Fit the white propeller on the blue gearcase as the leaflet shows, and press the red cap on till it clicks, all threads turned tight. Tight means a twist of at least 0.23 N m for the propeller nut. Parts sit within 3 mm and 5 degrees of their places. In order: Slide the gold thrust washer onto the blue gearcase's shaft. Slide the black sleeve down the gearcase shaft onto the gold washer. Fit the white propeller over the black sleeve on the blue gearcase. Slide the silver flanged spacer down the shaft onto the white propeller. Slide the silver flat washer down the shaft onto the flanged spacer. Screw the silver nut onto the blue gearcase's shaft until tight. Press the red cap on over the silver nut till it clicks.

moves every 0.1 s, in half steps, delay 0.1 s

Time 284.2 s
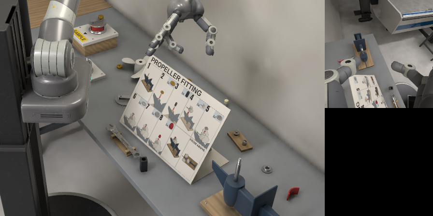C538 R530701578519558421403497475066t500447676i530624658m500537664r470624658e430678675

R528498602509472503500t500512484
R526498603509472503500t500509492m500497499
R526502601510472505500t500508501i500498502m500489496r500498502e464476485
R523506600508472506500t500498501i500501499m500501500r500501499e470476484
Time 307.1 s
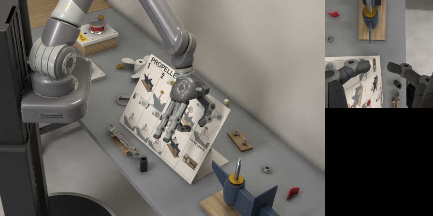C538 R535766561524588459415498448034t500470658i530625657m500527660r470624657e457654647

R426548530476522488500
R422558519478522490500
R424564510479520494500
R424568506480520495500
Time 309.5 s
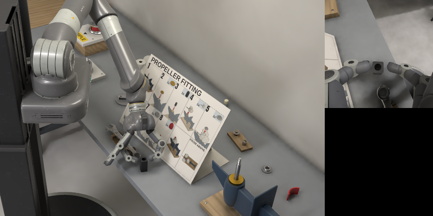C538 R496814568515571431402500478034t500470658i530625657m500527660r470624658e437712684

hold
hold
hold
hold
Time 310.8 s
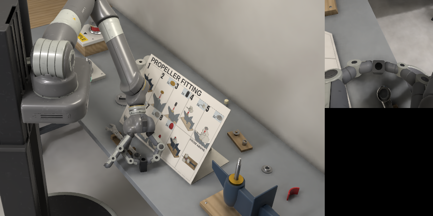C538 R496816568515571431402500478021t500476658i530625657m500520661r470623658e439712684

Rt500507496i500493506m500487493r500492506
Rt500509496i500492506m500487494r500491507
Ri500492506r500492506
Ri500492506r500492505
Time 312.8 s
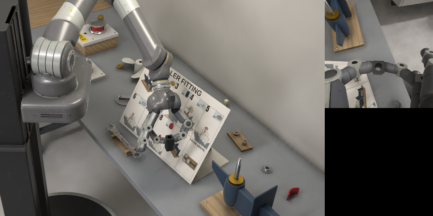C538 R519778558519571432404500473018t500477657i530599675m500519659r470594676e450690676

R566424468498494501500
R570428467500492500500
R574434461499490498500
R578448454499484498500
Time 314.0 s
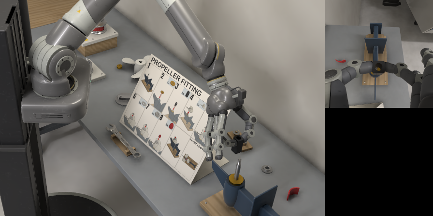C538 R568751527538571440416498445018t500477657i530599675m500519659r470594676e482664637

R506502500
hold
hold
hold
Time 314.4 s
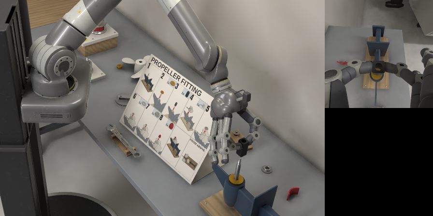C538 R570752525540571441418499443018t500477657i530599675m500519659r470594676e483662633

hold
R498514501
R500528500
R500530500
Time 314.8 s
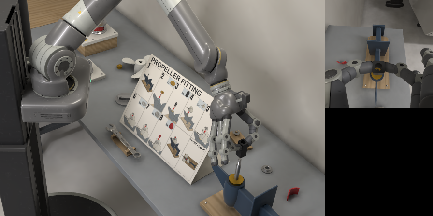C538 R570754525540571441418499443018t500477657i530599675m500519659r470594676e483662633

R500528500
R498526501
R500526500
R500526500
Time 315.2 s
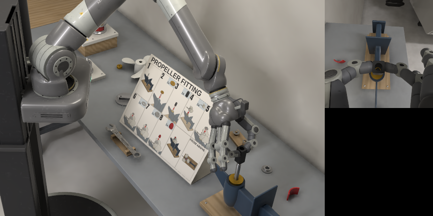C538 R570760525540571441418499443018t500477657i530599675m500519659r470594676e485664632

R500524500
R500514500
hold
R498500501
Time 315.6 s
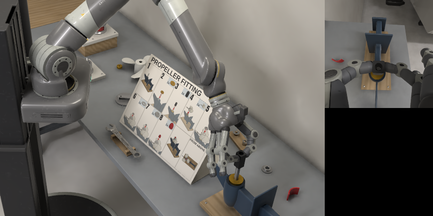C538 R570764525540570441418499443018t500477657i530599675m500519659r470594676e487665630

hold
R500502500
R500514500
R500528500
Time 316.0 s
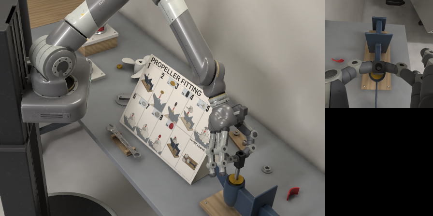C538 R570765525540571441418499443018t500477657i530599675m500519659r470594676e487664630

R500540500
R500546500
R500544500
R500538500
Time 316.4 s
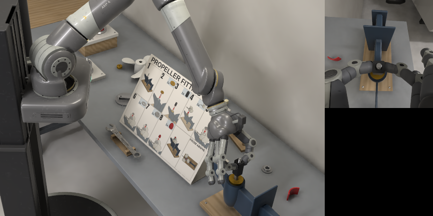C538 R570774525540571441418499443018t500477657i530599675m500519659r470594676e490666627

R501526502
R500518500
hold
hold
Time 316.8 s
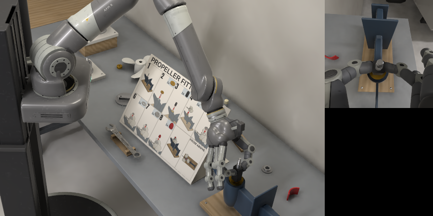C538 R570779525540570441418499443018t500477657i530599675m500519659r470594676e493668624

Rt500506498i500499500m500489495
Rt500502499m500496498
Rt500499500i500501500m500501500
Rt500498500i500501500m500502500
Rt500497500m500503500
R500502500t500495500m500503500
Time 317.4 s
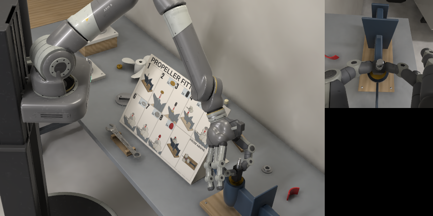C538 R570779525540571441418499443022t500476657i530600675m500521659r470594676e493667624

Rt500496500i500501499m500504500r500502499
Rt500498500i500510494r500512494
Ri500515491r500520489
Rt500500501i500516490
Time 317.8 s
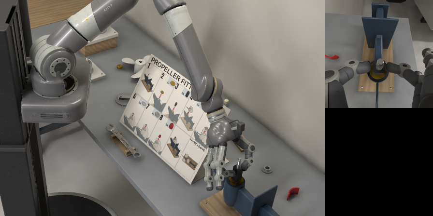C538 R570780525540571441418499443030t500472657i530605672m500525659r470601673e493668624

Ri500512491m500501501r500514491
Ri500510492r500511492
Ri500509492r500509493
Rr500506495
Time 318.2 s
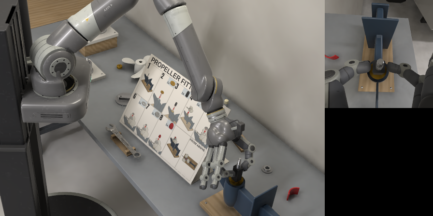C538 R570779525540571441418499443031t500472658i530619662m500526660r470620661e493668624

hold
R500498500i500505496
R500486500r500501499
R500468500i500503497
R498448501
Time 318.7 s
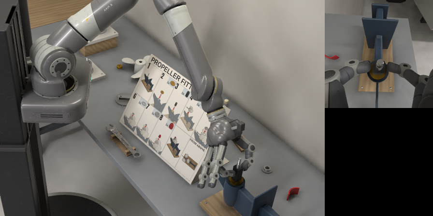C538 R570778525540570441418499443031t500472658i530624658m500526660r470624657e493667625

R498430501t500496500m500504500
R500412508t500490503m500512504e462480534
R500406521501496502500t500490503m500511504e453474533
R498426551503486503500t500492503
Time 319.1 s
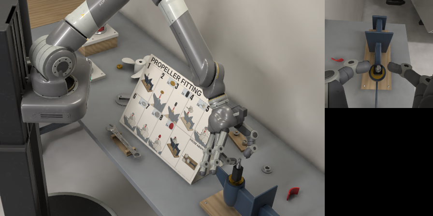C538 R570763526540571442418499443038t500469658i530625656m500530661r470625657e486663630

R497452582504478505500
R498468599504476507500
R499472604504474507500
R499474602504474507500
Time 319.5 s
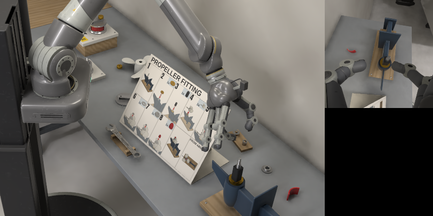C538 R569750543545574450427498432053t500461661i530625656m500537664r470625657e472655635

R498474599507474508500
R496476601507474508500
R496476601506474507500
R495478604504472507500
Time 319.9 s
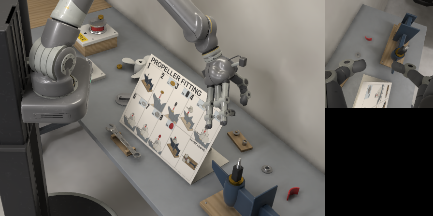C538 R569745566550578462442497418053t500461661i530625656m500537664r470625657e458648638

R493480602504472507500
R488486601506474505500
R484490601506474505500
R480494602504474505500
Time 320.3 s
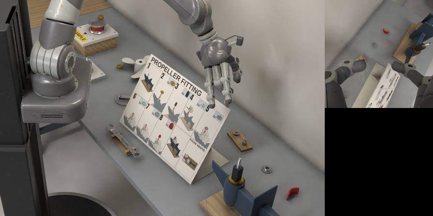C538 R567740589553581475461498408053t500461661i530625656m500537664r470625657e447643637

R478496602503474503500
R474502604503474503500
R471506600503474503500
R468510597502474501500
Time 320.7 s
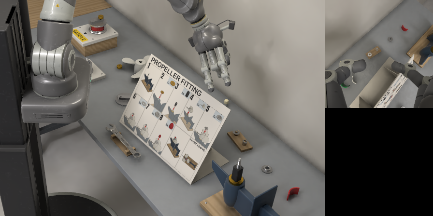C538 R562740612554583488480498402053t500461661i530625656m500537664r470625657e437639636

R466512598502474501500
R462516597501474502500
R459518595500474500500
R457522594502474499500
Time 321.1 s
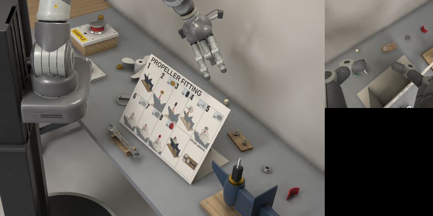C538 R554743635554584499500499400053t500461661i530625656m500537664r470625657e430637634

R454524591502474499500
R450528586502474499500
R448532584502474499500
R445534581502472499500
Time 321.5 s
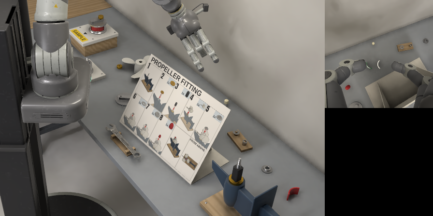C538 R544748655554583510520499402053t500461661i530625656m500537664r470625657e426636632

R440536578500472500500
R438538574502472499500
R435542569502470499500
R440540559502472501500
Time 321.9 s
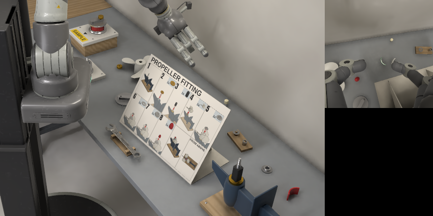C538 R531757674552583521540499408053t500461661i530625656m500537664r470625657e426635630

R442538552502474501500
R445536547502476499500
R447536541500478500500
R448534536501480502500
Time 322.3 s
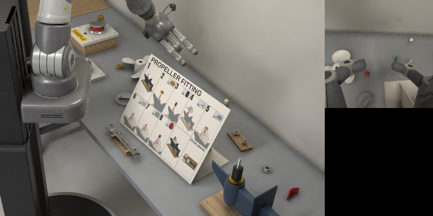C538 R518766686547583532557499418053t500461661i530625656m500537664r470625657e433634626

R443538540502476501500e548504492
R434546546502472501500e552510501
R423554552502470501500
R423554552502470499500
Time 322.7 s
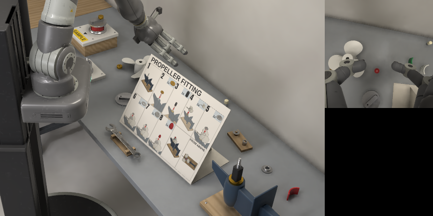C538 R505775695540583540571499430053t500461661i530625656m500537664r470625657e442635626

R427552549502470499500
R432548545501472502500
R446540537501476502500
R460530526502482501500
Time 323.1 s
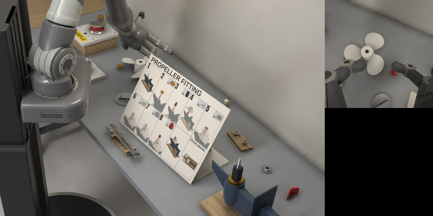C538 R489786707531582548585499447053t500461661i530625656m500537664r470625657e450641633

R477518515
R491506505500496500500
hold
hold
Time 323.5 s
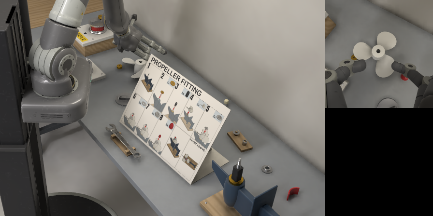C538 R483791711526582551589499455053t500461661i530625656m500537664r470625657e453644636

hold
hold
R505514511506502498500
R513528523511504495500
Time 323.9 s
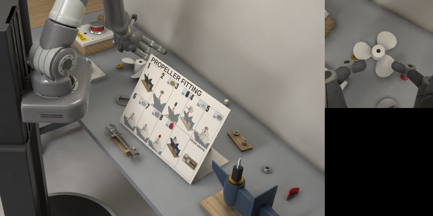C538 R483791711526582551589499455053t500461661i530625656m500537664r470625657e453644636

R521546536516506491500
R523556543520508490500
R523554541518506491500e536570558
R518548532514504492500
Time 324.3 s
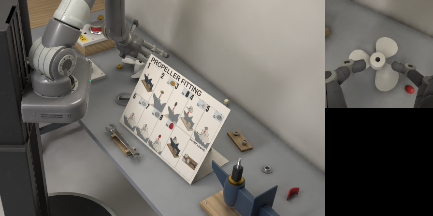C538 R487800718533574558587500451053t500461661i530625656m500537664r470625657e461655646

R509542518511504495500
R505536509
R501532504
R500528500502500499500
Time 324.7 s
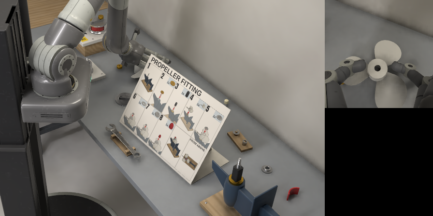C538 R490809723537569563586500449053t500461661i530625656m500537664r470625657e466666654

R499518498
hold
hold
hold
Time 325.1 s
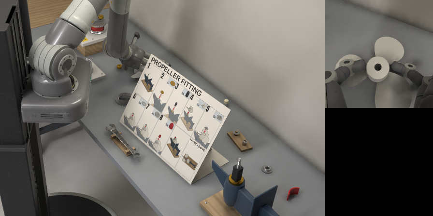C538 R490813723537568563586500449053t500461661i530625656m500537664r470625657e468670656

Rt500506497m500495496
hold
Rt500501498m500495497
Rt500498500i500499501m500501500
Rt500501500i500497503m500496499r500497502
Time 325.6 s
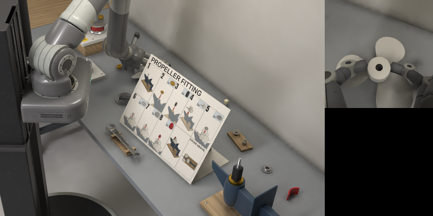C538 R490813723537568563586500449047t500464660i530625656m500534661r470625657e468670656

Rt500505499i500493506m500491498r500493506
Rt500507498i500493506m500488496r500493506
Ri500492506r500492506
Rt500509496i500492506m500488495r500492506
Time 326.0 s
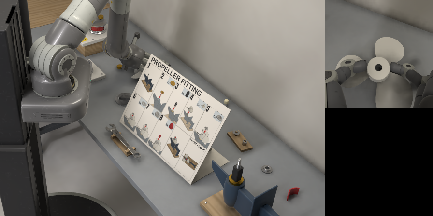C538 R490813723537568563586500449045t500464660i530620661m500532661r470619661e468670656

Ri500492506r500492506
Ri500492505r500492505
Ri500492505r500492505
Ri500492505r500492505
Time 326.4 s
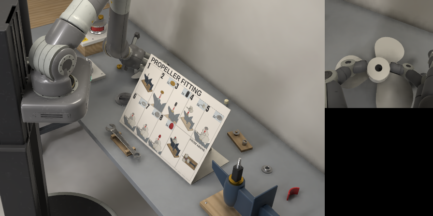C538 R490813723537568563586500449044t500465659i530610668m500532661r470610668e468670656

Ri500492505r500492505
Rt500508497i500493504r500492504
hold
hold
